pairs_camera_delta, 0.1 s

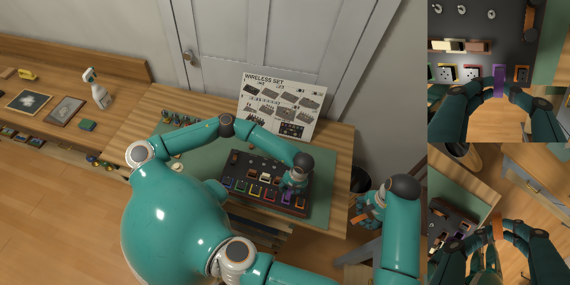R 492 246 799, 8 57 82, 29 77 -56, 11, tips 0 -16 145, 12 12 147, -12 13 147. L 315 201 1005, 6 56 82, 93 27 -26, 9, tips 0 13 144, 12 -13 146, -12 -13 146. Base. Camera 1118, -8 -56 -82

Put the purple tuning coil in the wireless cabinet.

R: position x=+0 y=+0 z=+0 grip=-11 thumb thumb_x=+0 thumb_y=+12 thumb_z=-5 index index_x=+0 index_y=-10 index_z=-4 middle middle_x=+0 middle_y=-10 middle_z=-3 | L: position x=-1 y=+0 z=+1 rotation rx=+0.0 ry=+0.1 rz=-0.1 grip=-9 thumb thumb_x=+0 thumb_y=-11 thumb_z=-4 index index_x=+0 index_y=+9 index_z=-3 middle middle_x=+0 middle_y=+9 middle_z=-3 | base forward=+0 left=+0 turn_left=+0.0
